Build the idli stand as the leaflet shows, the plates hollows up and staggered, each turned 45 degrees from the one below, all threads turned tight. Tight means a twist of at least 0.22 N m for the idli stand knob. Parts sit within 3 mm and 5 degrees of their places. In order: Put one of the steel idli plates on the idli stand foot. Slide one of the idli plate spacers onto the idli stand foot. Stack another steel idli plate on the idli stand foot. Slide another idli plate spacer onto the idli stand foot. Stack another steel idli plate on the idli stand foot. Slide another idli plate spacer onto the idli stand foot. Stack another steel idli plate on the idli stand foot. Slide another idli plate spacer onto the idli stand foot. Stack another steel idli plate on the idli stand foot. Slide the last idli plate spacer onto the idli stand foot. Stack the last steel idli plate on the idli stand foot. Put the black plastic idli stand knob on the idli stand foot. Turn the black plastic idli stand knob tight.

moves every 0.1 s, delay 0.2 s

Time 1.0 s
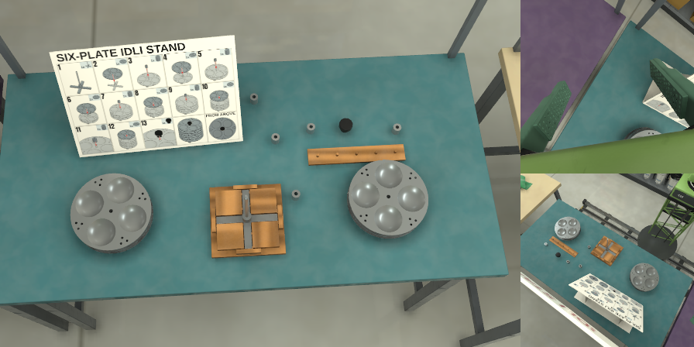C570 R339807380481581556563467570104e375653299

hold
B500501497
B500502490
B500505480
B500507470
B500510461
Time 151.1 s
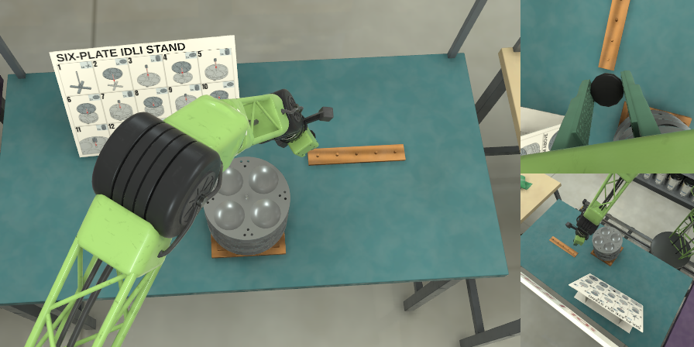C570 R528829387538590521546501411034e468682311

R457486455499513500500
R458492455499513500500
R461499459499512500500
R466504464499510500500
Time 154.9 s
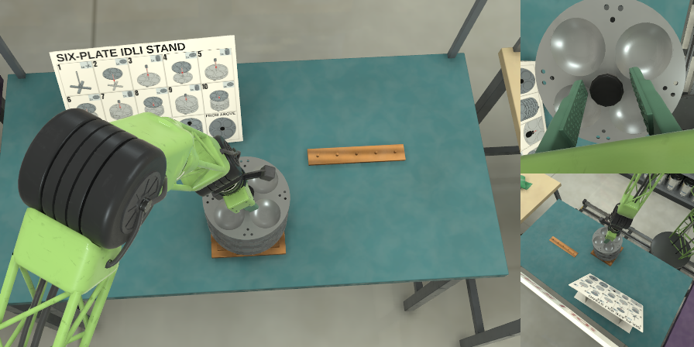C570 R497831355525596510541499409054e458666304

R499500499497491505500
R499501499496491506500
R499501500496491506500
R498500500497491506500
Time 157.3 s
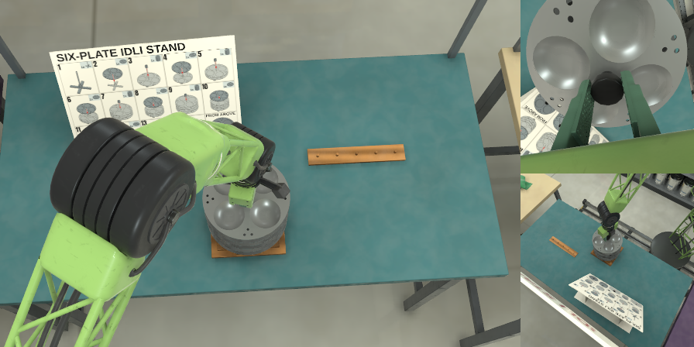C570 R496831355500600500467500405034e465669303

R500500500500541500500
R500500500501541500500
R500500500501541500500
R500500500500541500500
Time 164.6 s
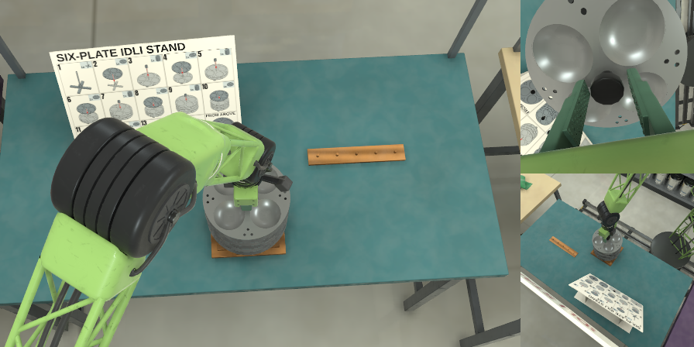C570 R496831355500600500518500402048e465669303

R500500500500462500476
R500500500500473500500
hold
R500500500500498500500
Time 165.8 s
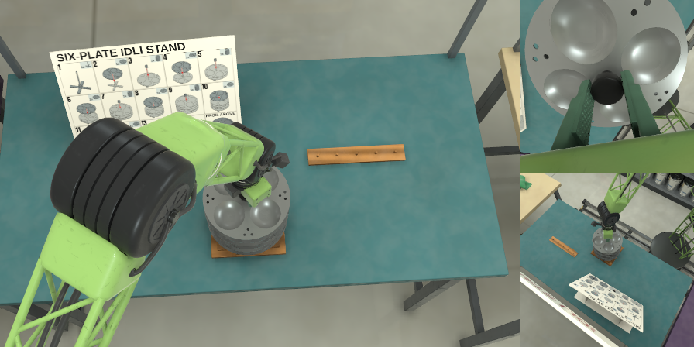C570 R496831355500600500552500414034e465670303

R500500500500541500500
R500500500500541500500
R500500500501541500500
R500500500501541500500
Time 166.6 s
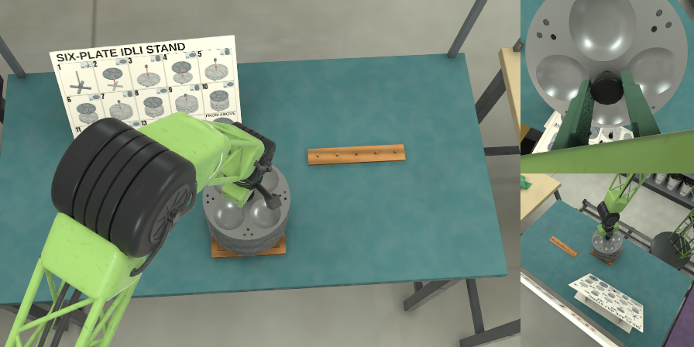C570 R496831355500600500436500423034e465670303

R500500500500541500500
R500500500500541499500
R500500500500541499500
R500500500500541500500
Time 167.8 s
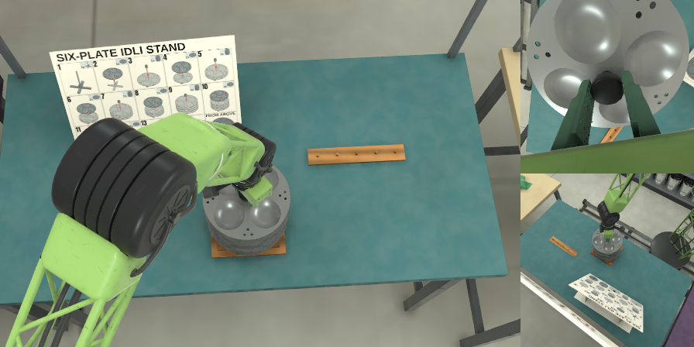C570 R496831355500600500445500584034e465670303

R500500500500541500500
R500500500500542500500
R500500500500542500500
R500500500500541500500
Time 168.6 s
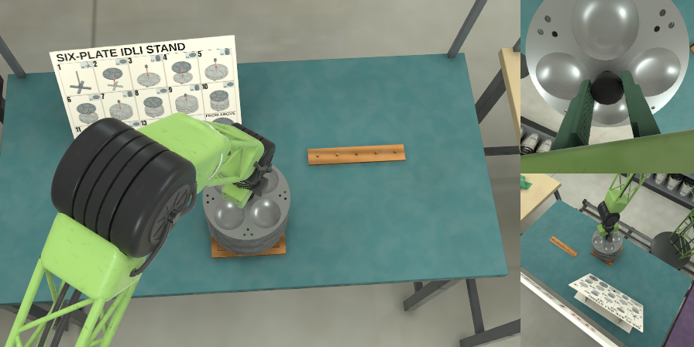C570 R496831355500600500562500578034e465670303

R500500500500541500500
R500500500500542500500
R500500500500541500500
R500500500500540500500
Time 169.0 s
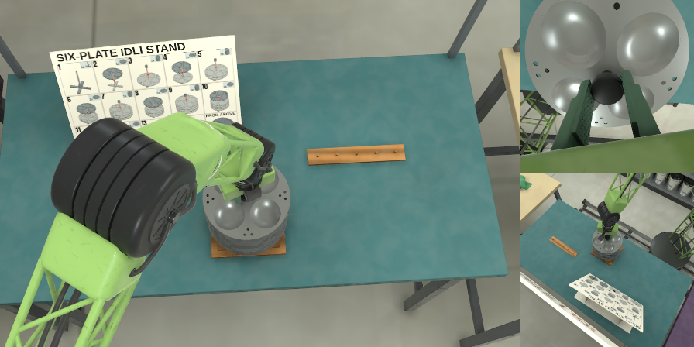C570 R496831355500600500596500528034e465670303

R500500500500537500500
R500500500500523500500
R500500500500509500500
hold
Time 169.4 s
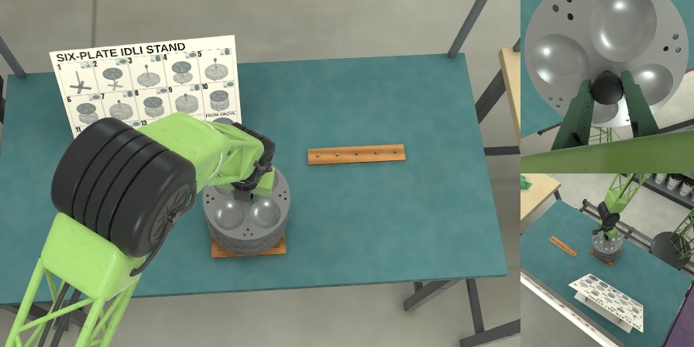C570 R496832355500600500596500472034e465670303

hold
R500500500500499500514
hold
hold
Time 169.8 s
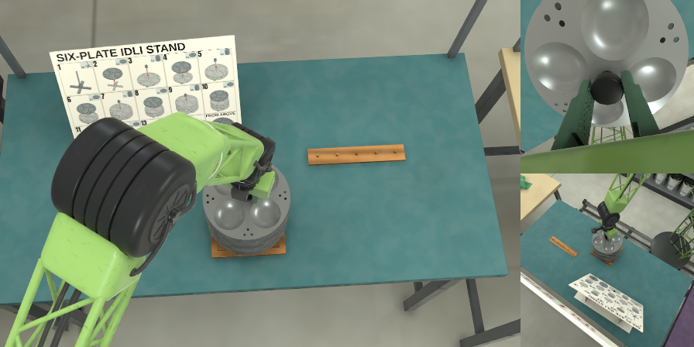C570 R496832355500600500595500469034e465670303

hold
R500500500500499500500
R500500500500486500500
R500500500500471500500
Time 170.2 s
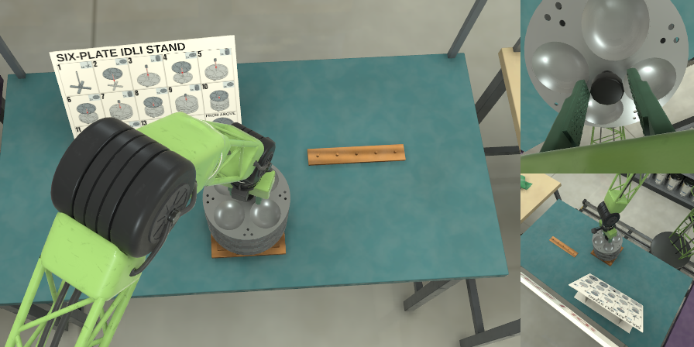C570 R496832355500600500595500470048e465670303

R500500500500462500500
R500500500500460500500
R500500500500459500500
R500500500500459500500
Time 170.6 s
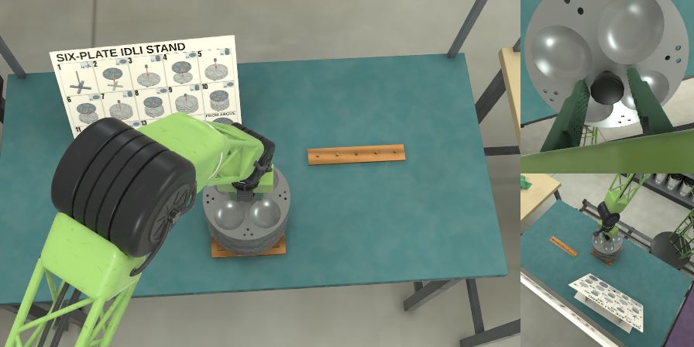C570 R496832355500600500599500513048e465670303

R500500500500459500500
R500500500500459500500
R500500500500458500500
R500500500500458500500
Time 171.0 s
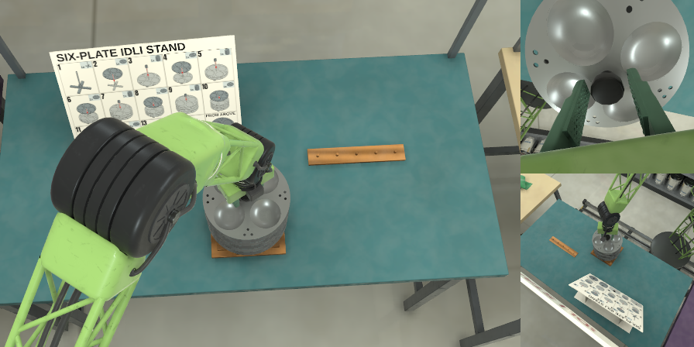C570 R496832355500600500573499568048e465670303

R500500500500459500500
R500500500500459500500
R500500500499459500500
R500500500499459500500
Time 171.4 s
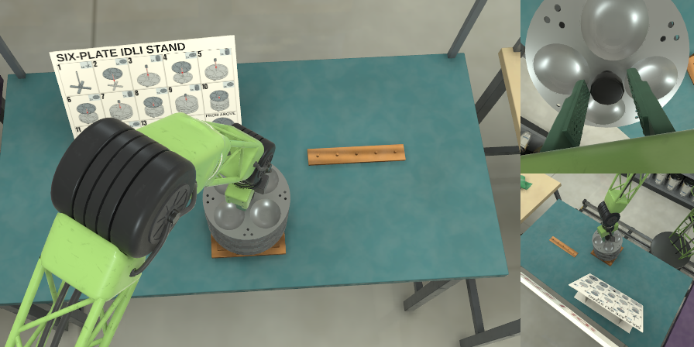C570 R496832355500600501519499598048e465670303

R500500500500459500500
R500500500500459500500
R500500500500459500500
R500500500500458500500
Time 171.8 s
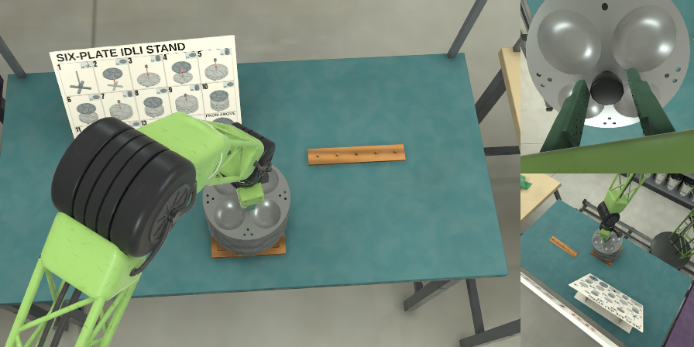C570 R496831355500600500458500591048e465670303

R500499500500458500500
R500499500500459500500
R500500500500459500500
R500501500500459500500
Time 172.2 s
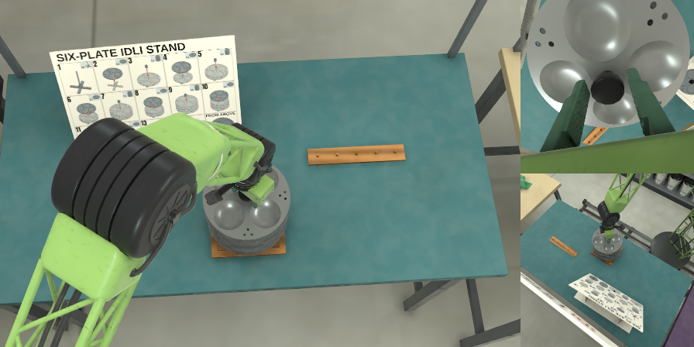C570 R496831355500600500413500549048e465669303

R500500500500459500500
R500500500500459500500
R500500500500459500500
R500500500500458500500
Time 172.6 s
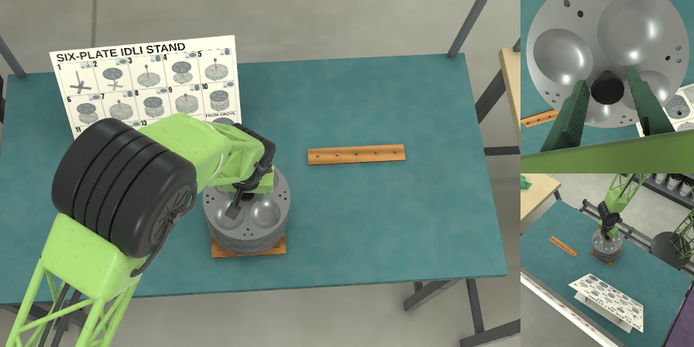C570 R496831355500600500401500489048e465670303

R500500500500458499500
R500500500500459499500
R500500500500459500500
R500500500499459500500
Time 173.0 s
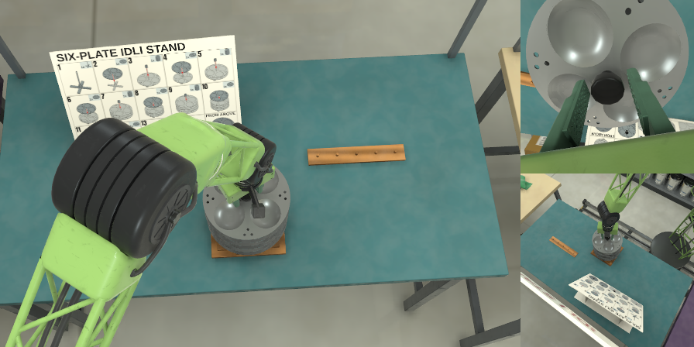C570 R496831355500600501426501432048e465669303

R500500500500459500500
R500500500500459500500
R500500500500459500500
R500500500500459500500
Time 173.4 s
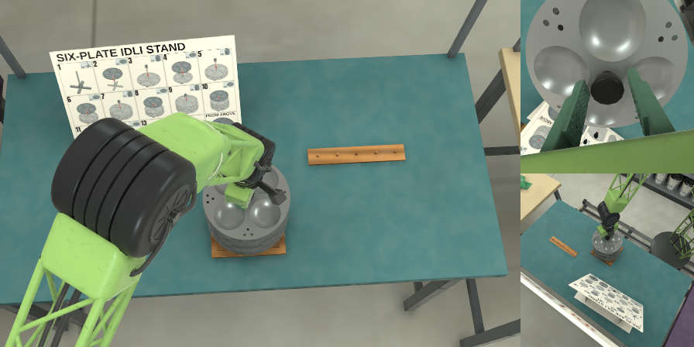C570 R496831355500600500479500402048e465670303

R500500500500459500500
R500500500500459500500
R500500500500460500500
R500500500500465500476
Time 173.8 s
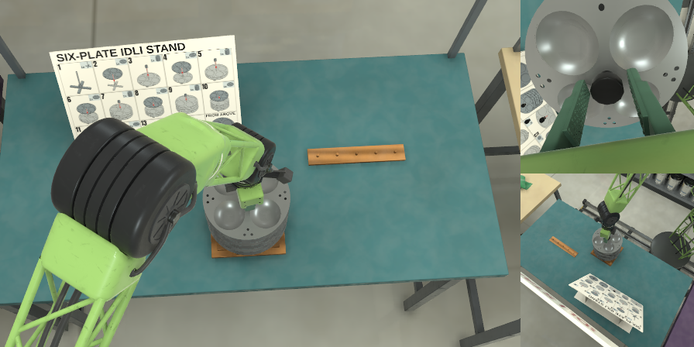C570 R496831355500600500540500408048e465670303

R500500500500480500500
hold
R500500500500499500500
hold
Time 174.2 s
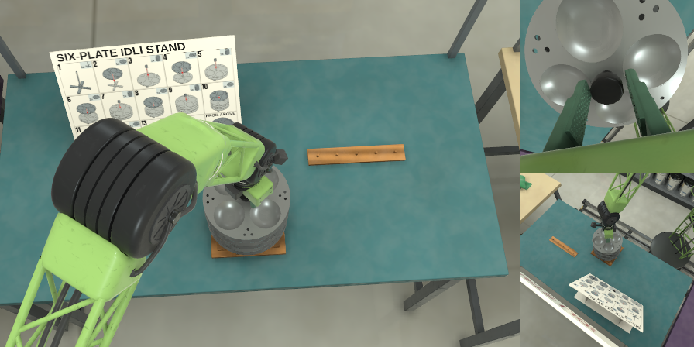C570 R496831355500600500573500432035e465670303

hold
R500500500500504500500
R500500500500518500500
R500500500500531500500
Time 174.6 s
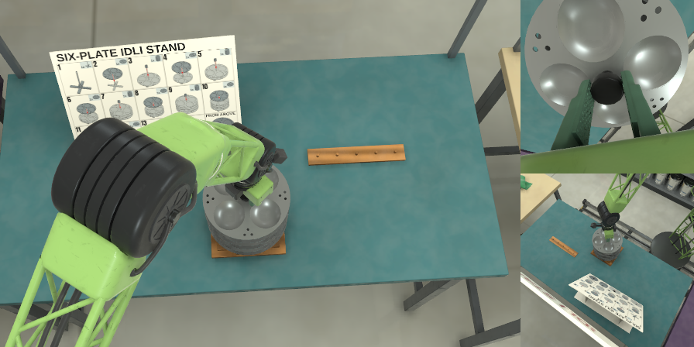C570 R496831355500600500573500432034e465670303

R500500500500538500500
R500500500500541500500
R500500500500541500500
R500500500500541500500
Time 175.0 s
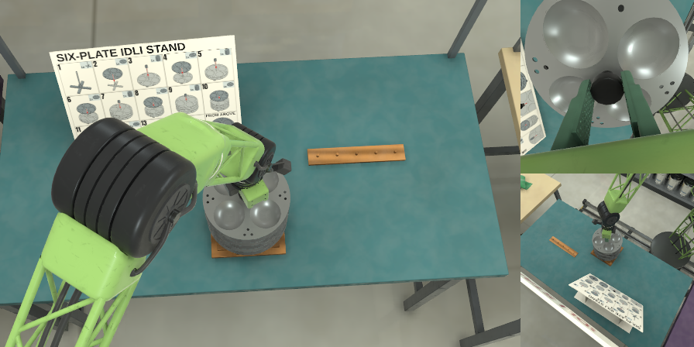C570 R496832355500600500534500406034e465670303

R500500500500541500500
R500500500500541500500
R500500500500541500500
R500500500500541500500
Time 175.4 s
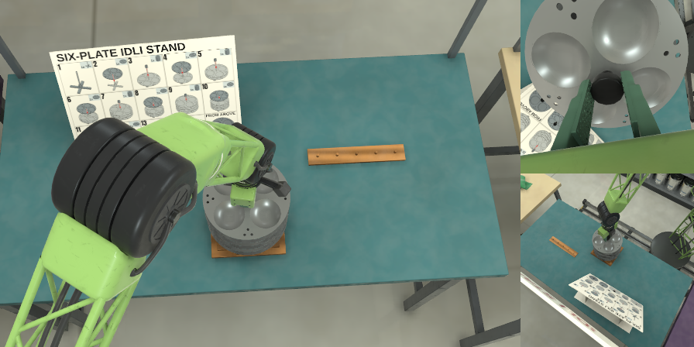C570 R496832355500600500473500404034e465670303

R500500500500542500500
R500500500500542500500
R500500500500541500500
R500500500500541500500
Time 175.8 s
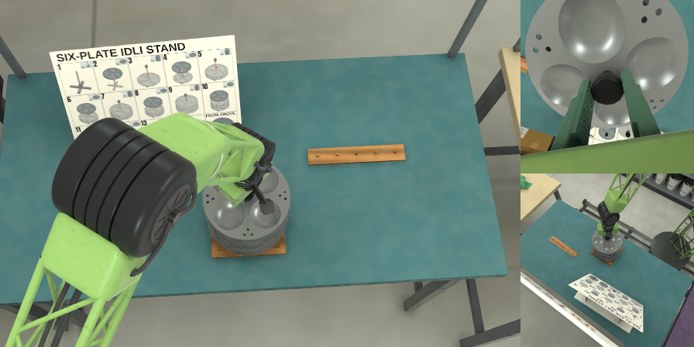C570 R496832355500600500422500438034e465670303

R500500500500541500500
R500500500500541500500
R500500500500541500500
R500500500500541500500
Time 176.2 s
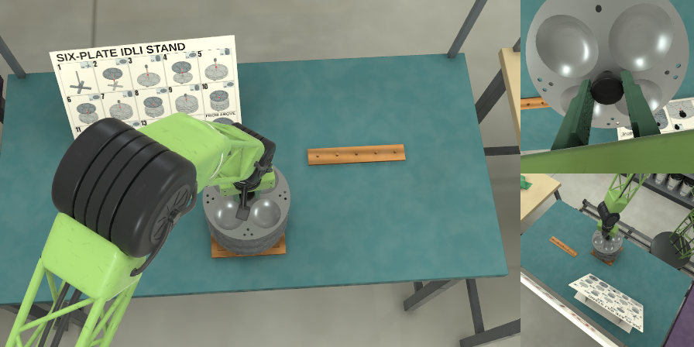C570 R496832355500600500400500495034e465670303

R500500500500541500500
R500500500500542500500
R500500500500542500500
R500500500500541500500
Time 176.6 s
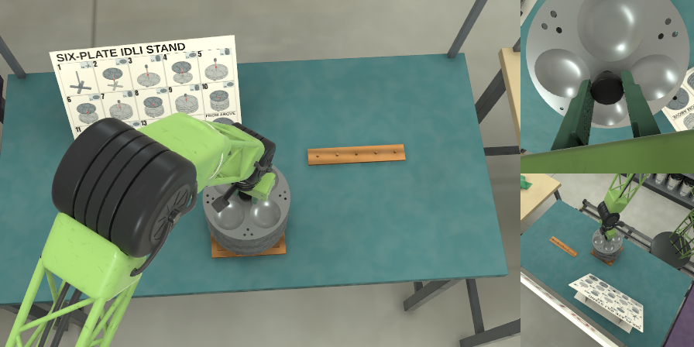C570 R496832355500600500416500554034e465670303

R500500500500541500500
R500500500500541500500
R500500500500541500500
R500500500500541500500
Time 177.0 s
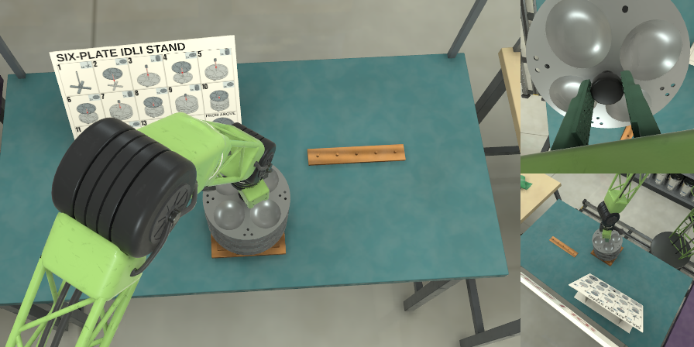C570 R496832355500600500463500593034e465670303

R500500500500541500500
R500500500500541500500
R500500500500542500500
R500500500500542500500
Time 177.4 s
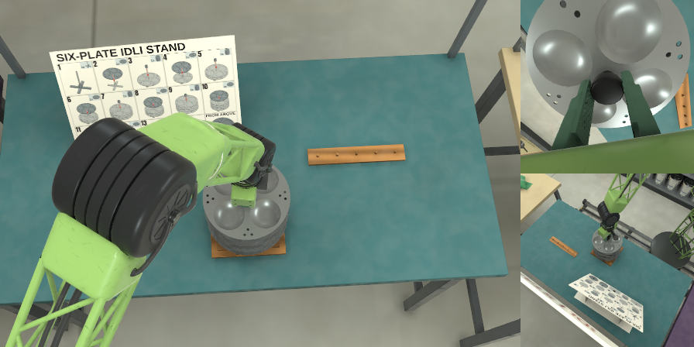C570 R496832355500600500524500597034e465670303

R500500500500541500500
R500500500500541500500
R500500500500541500500
R500500500500541500500
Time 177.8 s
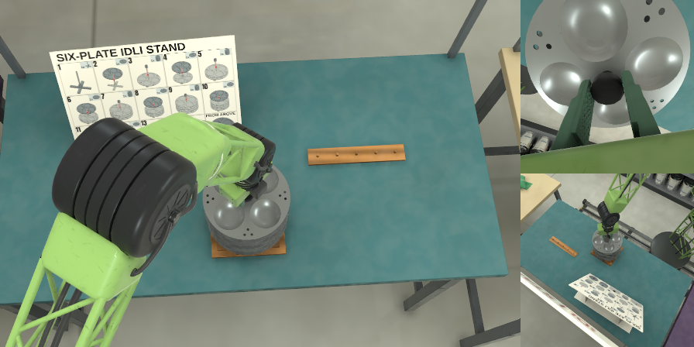C570 R496832355500600500576500565034e465670303

R500500500500541500500
R500500500500541500500
R500500500500539500500
R500500500500532500500
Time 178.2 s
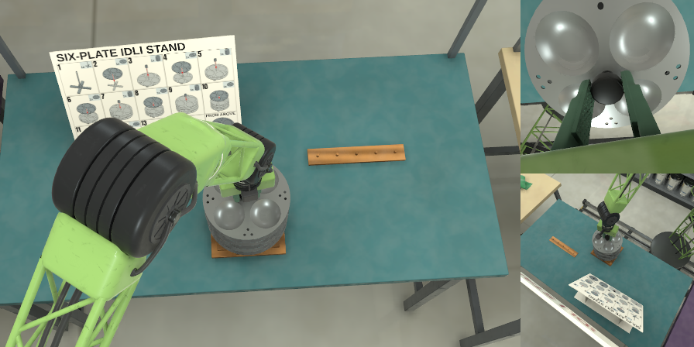C570 R496832355500600500600500508034e465670303

R500500500500517500500
R500500500500505500500
hold
hold
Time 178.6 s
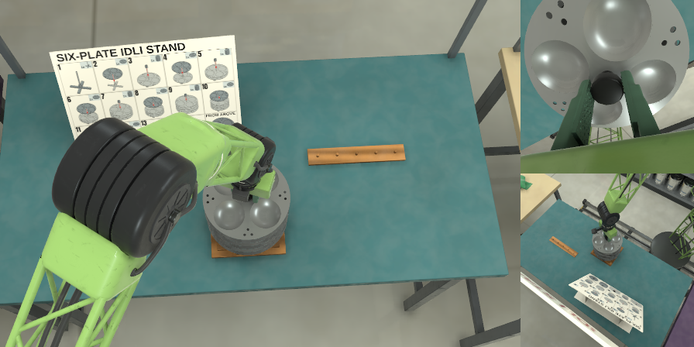C570 R496832355500600500596500471034e465670303

R500500500500500500514
hold
hold
hold
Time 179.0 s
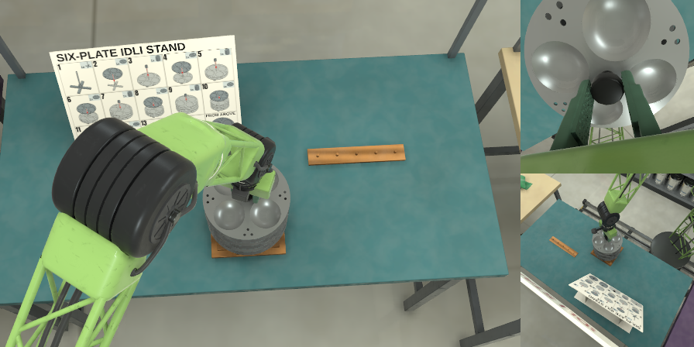C570 R496832355500600500596500471045e465670303

R500500500500494500500
R500500500500480500500
R500500500500467500500
R500500500500461500500
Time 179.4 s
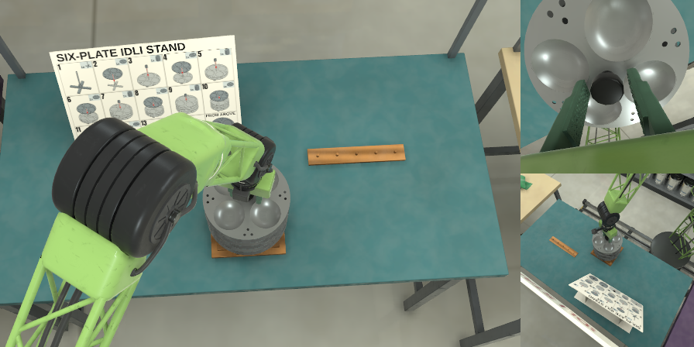C570 R496832355500600500599500484048e465670303

R500500500500459500500
R500500500500459500500
R500500500500459500500
R500500500500459500500
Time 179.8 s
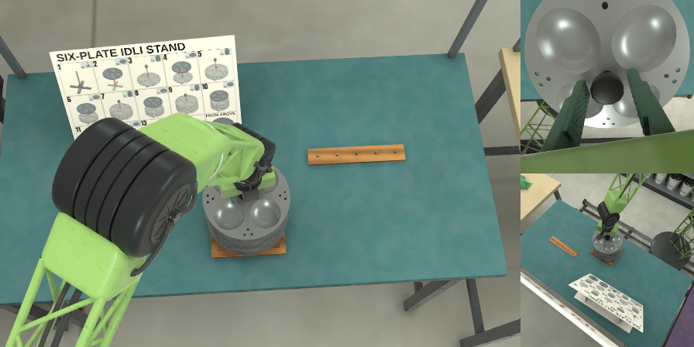C570 R496832355500600500590500543048e465670303

R500500500500459500500
R500500500500459500500
R500500500500459500500
R500500500500459500500
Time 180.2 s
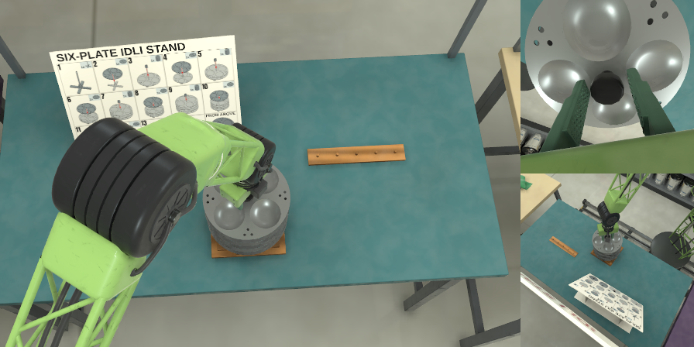C570 R496832355500600500548500588048e465670303

R500500500500459500500
R500500500500459500500
R500500500500459500500
R500500500500459500500
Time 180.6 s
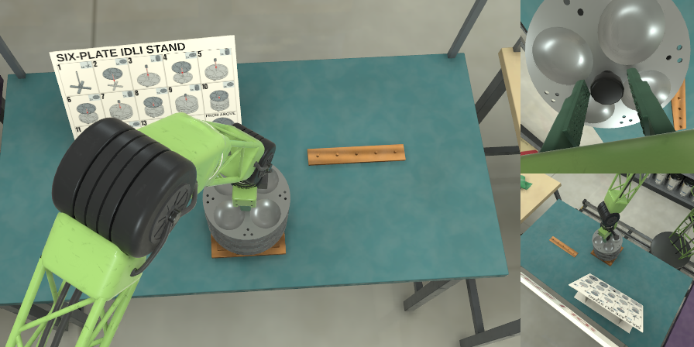C570 R496832355500600500488500599048e465670303

R500500500500459500500
R500500500500459500500
R500500500500459500500
R500500500500459500500
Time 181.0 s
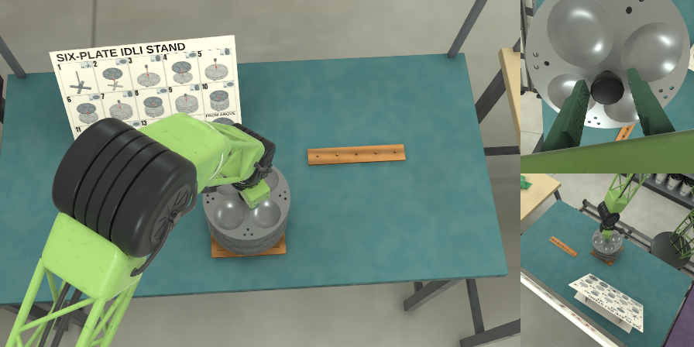C570 R496832355500600500433500574048e465670303

R500500500500459500500
R500500500500459499500
R500500500500459499500
R500500500500459500500
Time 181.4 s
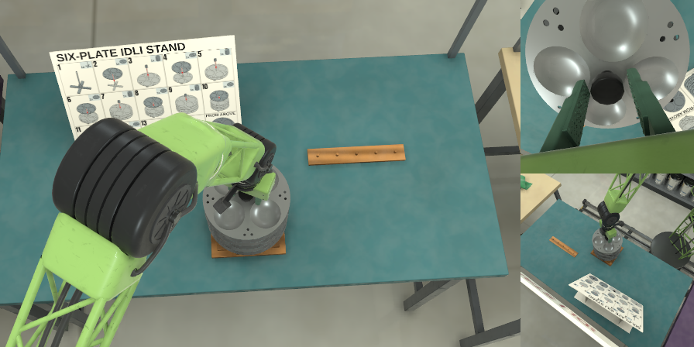C570 R496832355500600500402500521048e465670303

R500500500499459500500
R500500500499459500500
R500500500500459500500
R500500500500460500500
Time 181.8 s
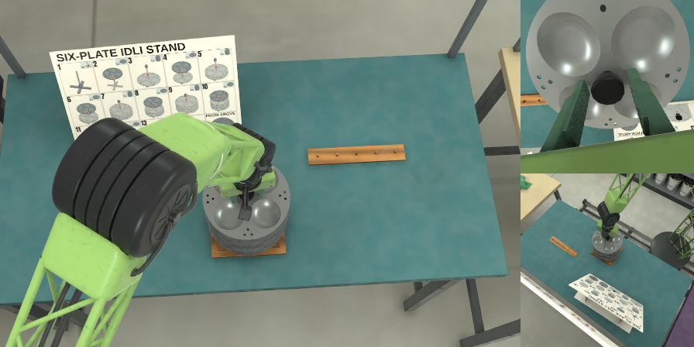C570 R496832355500600500408500460048e465670303

R500500500500460500500
R500500500500459500500
R500500500500459500500
R500500500500459500500
